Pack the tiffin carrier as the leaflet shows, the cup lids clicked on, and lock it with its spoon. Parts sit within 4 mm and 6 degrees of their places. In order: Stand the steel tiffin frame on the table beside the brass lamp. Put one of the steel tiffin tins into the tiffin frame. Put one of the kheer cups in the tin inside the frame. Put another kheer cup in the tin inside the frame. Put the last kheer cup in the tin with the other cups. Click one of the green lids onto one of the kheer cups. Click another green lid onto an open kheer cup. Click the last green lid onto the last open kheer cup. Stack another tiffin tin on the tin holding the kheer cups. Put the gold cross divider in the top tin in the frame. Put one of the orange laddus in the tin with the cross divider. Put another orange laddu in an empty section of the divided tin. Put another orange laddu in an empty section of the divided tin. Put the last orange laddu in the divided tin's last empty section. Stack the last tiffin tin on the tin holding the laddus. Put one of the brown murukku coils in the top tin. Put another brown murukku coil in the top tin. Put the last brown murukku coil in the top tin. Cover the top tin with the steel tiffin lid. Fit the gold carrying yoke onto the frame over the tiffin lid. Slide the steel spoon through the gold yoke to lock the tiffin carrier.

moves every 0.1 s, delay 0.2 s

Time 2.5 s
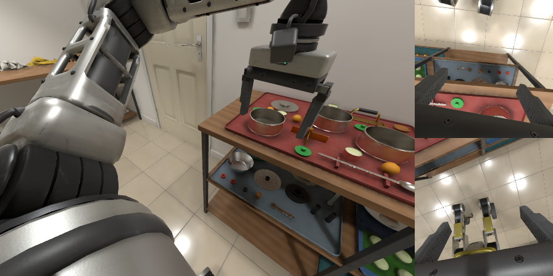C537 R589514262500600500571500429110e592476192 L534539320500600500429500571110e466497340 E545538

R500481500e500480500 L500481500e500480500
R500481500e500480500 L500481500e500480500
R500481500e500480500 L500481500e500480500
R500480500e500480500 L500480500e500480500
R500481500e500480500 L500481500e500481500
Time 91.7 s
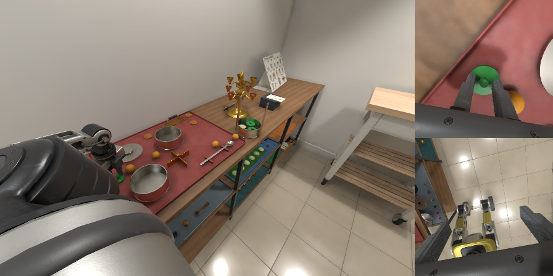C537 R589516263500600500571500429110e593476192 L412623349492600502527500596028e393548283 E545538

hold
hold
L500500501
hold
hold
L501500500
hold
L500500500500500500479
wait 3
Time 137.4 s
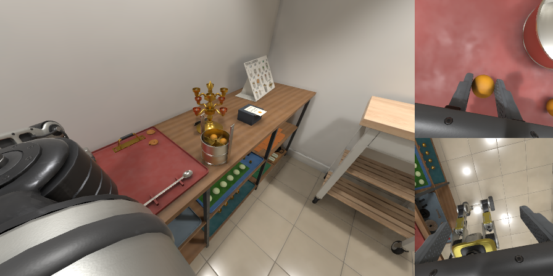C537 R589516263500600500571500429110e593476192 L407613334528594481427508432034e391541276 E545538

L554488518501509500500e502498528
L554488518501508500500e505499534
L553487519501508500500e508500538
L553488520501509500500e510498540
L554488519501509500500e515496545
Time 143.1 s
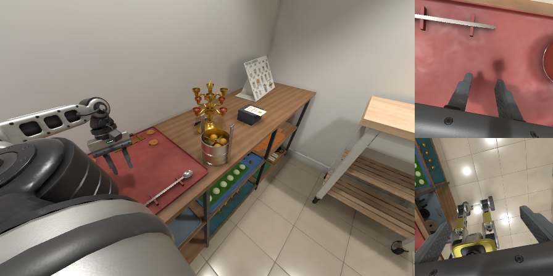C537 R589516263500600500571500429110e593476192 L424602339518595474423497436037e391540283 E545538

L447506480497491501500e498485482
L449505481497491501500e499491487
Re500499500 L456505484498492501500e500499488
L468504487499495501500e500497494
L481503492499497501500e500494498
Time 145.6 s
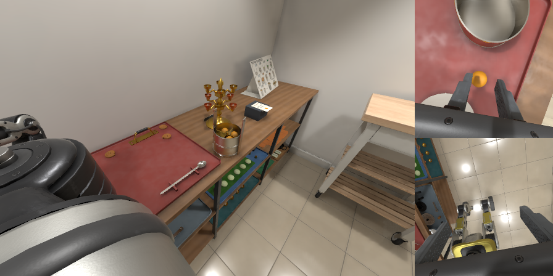C537 R589517263500600500571500429110e593476192 L388607325522594473439491421037e390535272 E545538

L501522499
L501528499
L500528500500499500500
L500523500
L500515500e501511503
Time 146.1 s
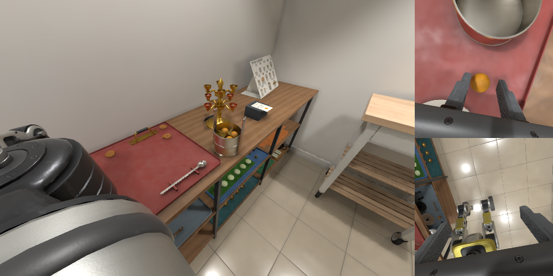C537 R589517263500600500571500429110e593476192 L388619324522594473440491421042e391539275 E545538

L500507500
hold
hold
L500500500500500500490
hold
hold
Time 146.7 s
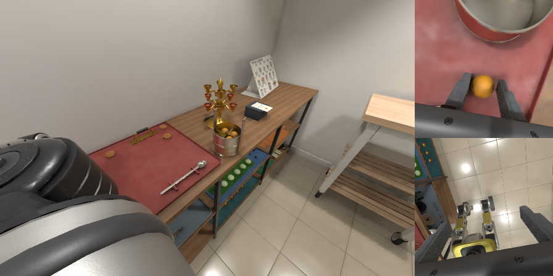C537 R589517263500600500571500429110e593476192 L388622325522594473440491421037e391542275 E545538

hold
L500498500
L501491500
L504484502500497500500
L515482507500488500500e499486497
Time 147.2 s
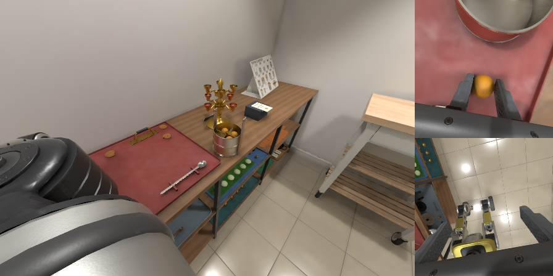C537 R589517263500600500571500429110e593476192 L388620325522594473440491420034e391541275 E545538

L528485514501477500500e499485497
L541487520501468501500e499487498
L549488525500461501500e499484500
L552489526500458500500e499485502
Re500500500 L552489527500457500500e500490503
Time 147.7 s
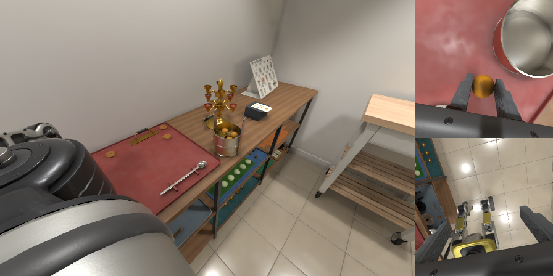C537 R589517263500600500571500429110e593477192 L405613333530594487483492402034e390533274 E545538

L549489526500458501500e500487506
L547489525500460501500e501484513
L544491523500463500500
L541492522500465500500
L538491521500466500500
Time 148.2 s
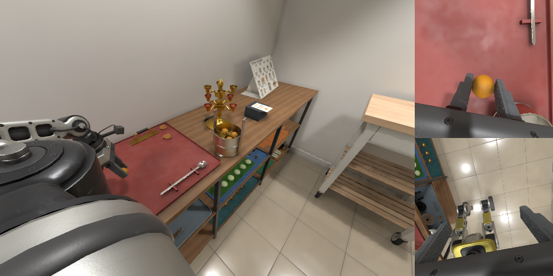C537 R589517263500600500571500429110e593476192 L432607347530595511556492418034e391525280 E545538

L537491519499467499500e505497528
L536491519499468499500e507504532
L536492519499467500500e508509535
L538492519499466500500e512518541
L539491520499465500500e517521546
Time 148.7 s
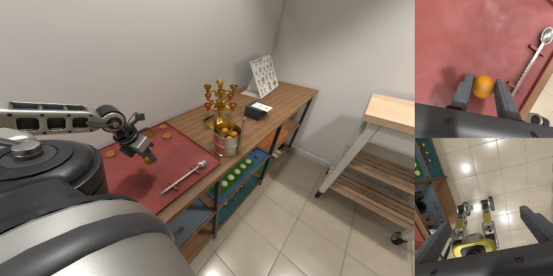C537 R589517263500600500571500429110e593476192 L453602358518595525594491466034e394524297 E545538

L542490522499462500500e528515555
L546490523499458500500
L548489523499456499500
L548489523499456499500
L549489522499457499500
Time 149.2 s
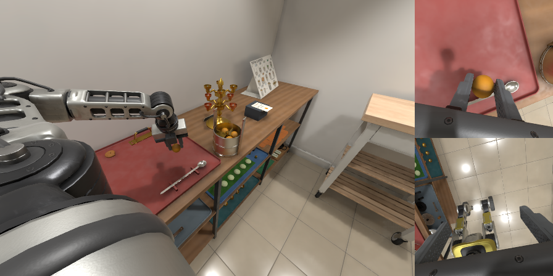C537 R589517263500600500571500429110e593476192 L477597370497596529592491538034e412532327 E545538

L549489522500457499500
L548491523500457499500e567500531
L546493525500458499500e565498522
L539496528500462499500
L532500530500465499500
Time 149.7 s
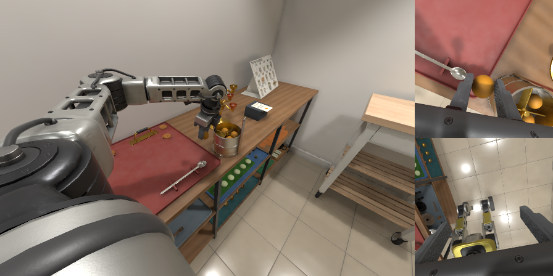C537 R589517263500600500571500429110e593476192 L503592383479596517534491594034e448534347 E545538

L525501528501471499500
L518502523501479499500
L509502514501488500500
L502501506501496500500
L499501502
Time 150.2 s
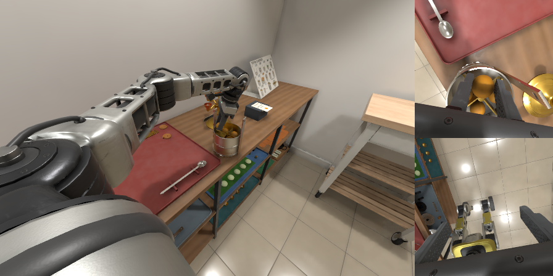C537 R589517263500600500571500429110e593476192 L516592395474596505487492599034e473535348 E545538

hold
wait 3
L500500501
hold
hold
L499509501500499500500
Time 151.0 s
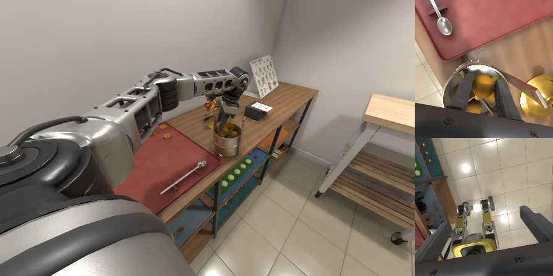C537 R589517263500600500571500429110e593476192 L516592396474596506487491599034e473535348 E545538

L498519501
L499527501499499500500
L500530500
L500525500
L500517500
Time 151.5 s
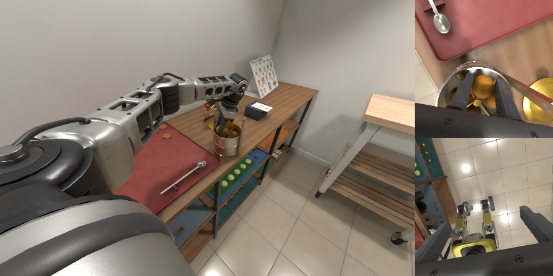C537 R589517263500600500571500429110e593476192 L515601396474596504485492599034e475540348 E545538

L500508500
hold
L501500500
hold
hold
L500500500
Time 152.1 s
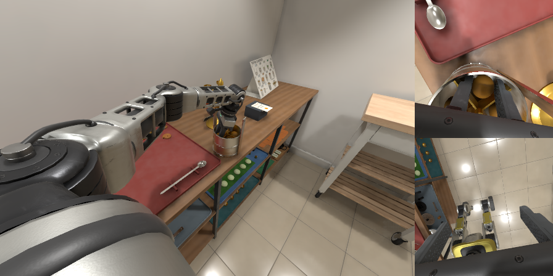C537 R589517263500600500571500429110e593476192 L515607396474596504485492599034e476542348 E545538

L500500500500500500503
hold
L500493500
L502481500
L500473499
L495473496
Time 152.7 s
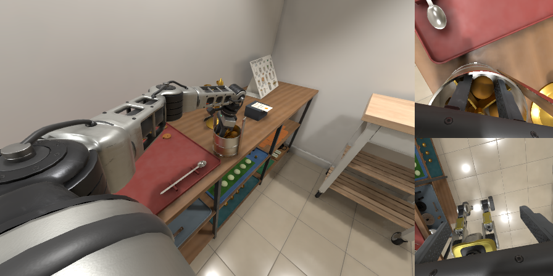C537 R589517263500600500571500429110e593476192 L516605396474596504485491599037e475540348 E545538

L485479491500501500500
L473490483500503499500
L463500476499505498500
L457506470498508496500
L456509467498511495500
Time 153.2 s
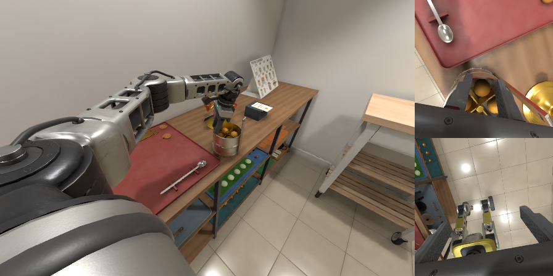C537 R589517263500600500571500429110e593476192 L507595390475597506488491599037e457536348 E545538

L455510466498512495500
L455510465498512495500
L455510465497512496500
L455510465497512496500
L455511466497512495500
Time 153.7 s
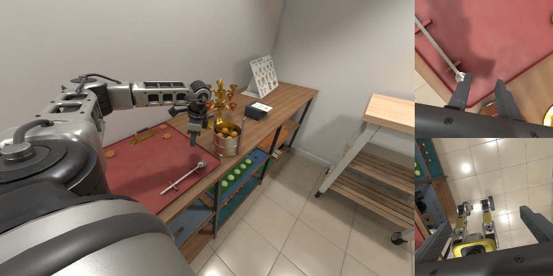C537 R589517263500600500571500429110e593476192 L483599372486599508509494599037e423534336 E545538

L455510466496512495500e457489457
L455510465496512496500e461489453
L456509466497511496500e468489451
L458509468497511496500e474486452
L465508473497510497500e482488460
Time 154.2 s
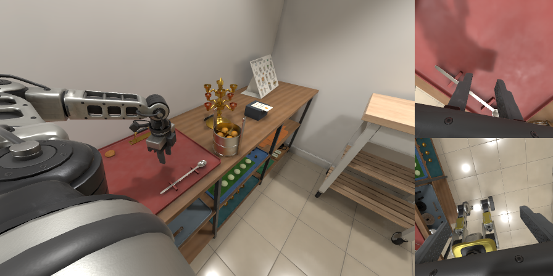C537 R589517263500600500571500429110e593477192 L458605353495600504531497595037e400528311 E545538

L475505480497507498500e489492471
L484504487498504500500
hold
hold
hold
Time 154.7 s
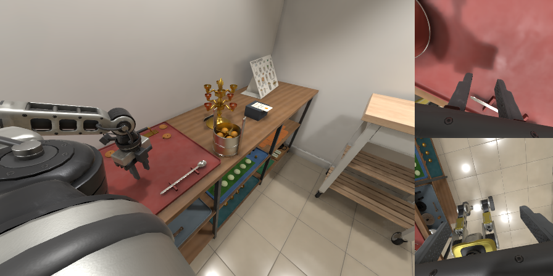C537 R589517263500600500571500429110e593476192 L443608342500600501544500590037e394524297 E545538

hold
B496500500
B484500500
B468500500
L498499498500500499500 B456500500
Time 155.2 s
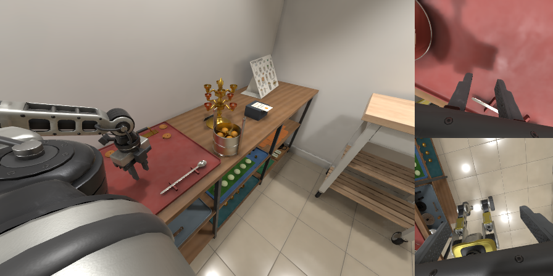C538 R589517263500600500571500429110e592476191 L443608342499600500543500590037e393524296 E545538

B450500501
B452500501
L500500501 B461500500
B476500500
hold
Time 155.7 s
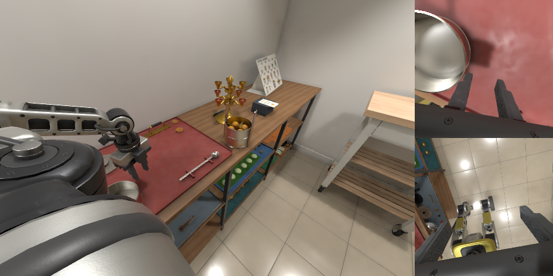C537 R589516263500600500571500429110e592476191 L443608342500600500543500590037e393524296 E545538

hold
hold
hold
hold
hold
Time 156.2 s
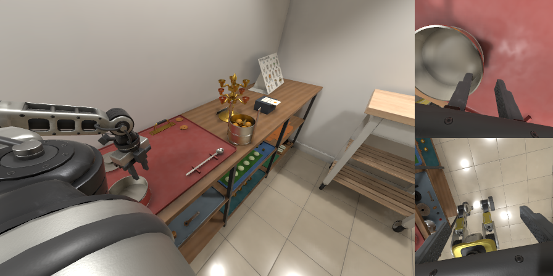C537 R589517263500600500571500429110e593476192 L443608342500600500543500590037e394524297 E545538

hold
hold
L499511498500500500485
L498522497
L499523498
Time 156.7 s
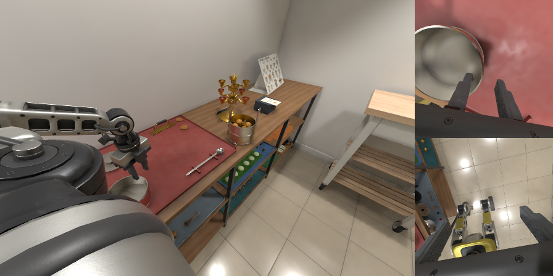C537 R589517263500600500571500429110e593476192 L443608342500600500543500590037e395524298 E545538

L500518499
L500510500
hold
hold
hold
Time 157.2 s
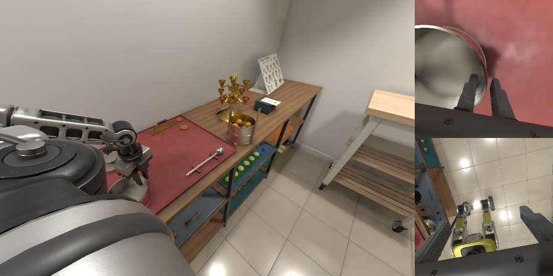C537 R589517263500600500571500429110e593476192 L443617341500600500543500590022e396524302 E545538

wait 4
L500500500500500500478
hold
hold
hold
L500494500
L500483500
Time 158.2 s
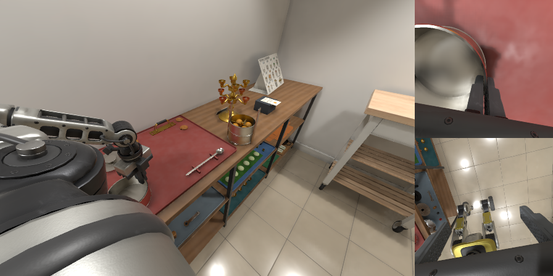C537 R589517263500600500571500429110e593476192 L443617341500600500543500590005e396524302 E545538

L500477500
L500478500e496501488
L500484500e497503491
L500493500e499501497
Le501499502
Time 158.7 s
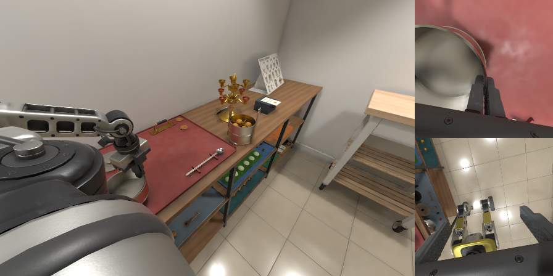C537 R589516263500600500571500429110e593476192 L443607341500600500543500590005e394523296 E545538

hold
hold
hold
B501500500
B508500500
B520500500
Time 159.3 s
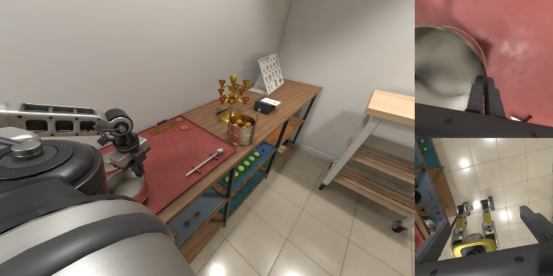C537 R589517263500600500571500429110e593476192 L443608341500600500543500590005e394524296 E545538

B534500500
B546500500
B555500500
B559500500
L500499500499500500500 B559500500
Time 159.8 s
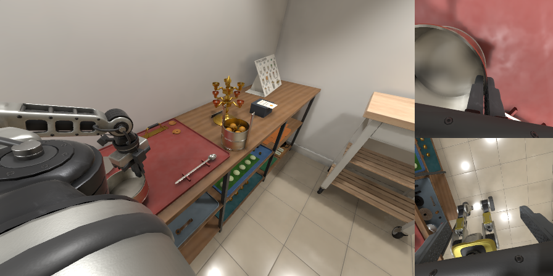C537 R589517262500600500571500429110e593476192 L443608341500600500543500590005e394524297 E545538

L500499500 B555500500
B547500500
B536500500
B524500500
B510500500
